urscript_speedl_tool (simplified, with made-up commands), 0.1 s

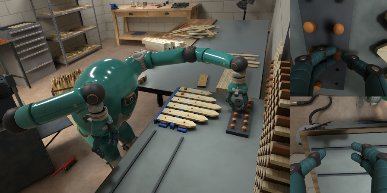R -191 546 580, 0 100 0, 46 0 89, 48, tips 0 -33 145, 12 32 147, -12 32 146. L 415 635 910, 7 100 -2, -88 7 47, 9, tips 0 14 145, 12 -12 146, -12 -12 146. Base. Camera 691, -5 50 86, 100 9 0

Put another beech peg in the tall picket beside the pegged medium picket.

right: speedl(in_tool([0.000, 0.000, 0.000, 0.00, 0.00, 0.00]), a=5)
right: rq_move(158)
right: set_thumb([0.000, 0.000, 0.000])
right: set_index([0.000, 0.000, 0.000])
right: set_middle([0.000, 0.000, 0.000])
left: speedl(in_tool([-0.001, -0.003, -0.039, 0.00, 0.00, 0.00]), a=5)
left: rq_move(255)
left: set_thumb([0.000, 0.000, 0.000])
left: set_index([0.000, 0.000, 0.000])
left: set_middle([0.000, 0.000, 0.000])
set_base([0.000, 0.000, 0.00])
